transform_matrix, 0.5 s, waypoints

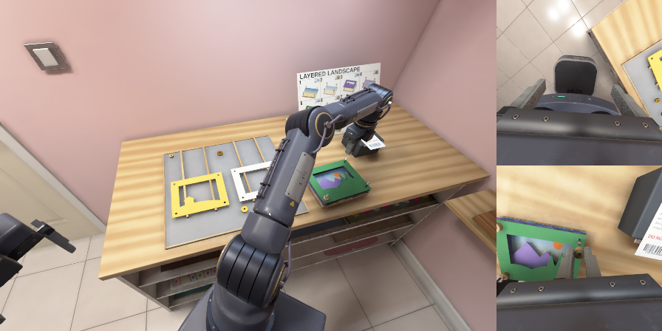R -90 -792 113, 0 -1 -100, -51 -86 1, 16. L 377 -12 292, 0 0 -100, 0 -100 0, 110. Base. Head -64 48. Camera 5 -74 692, 29 -61 -74, -90 -43 0
right matrix: 0.863 -0.506 0.004 -0.090 -0.506 -0.863 -0.008 -0.792 0.007 0.005 -1.000 0.113; gripper: 0.016
left matrix: 1.000 0.000 -0.002 0.377 0.000 -1.000 0.001 -0.012 -0.002 -0.001 -1.000 0.292; gripper: 0.110
base: 0.000 0.000 0.000
head: -1.126 0.833

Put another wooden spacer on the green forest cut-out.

right matrix: 0.863 -0.506 -0.001 -0.090 -0.506 -0.863 0.000 -0.793 -0.001 0.001 -1.000 0.093; gripper: 0.000
left matrix: 1.000 0.000 0.000 0.376 0.000 -1.000 0.002 -0.012 0.000 -0.002 -1.000 0.292
head: -1.123 0.834
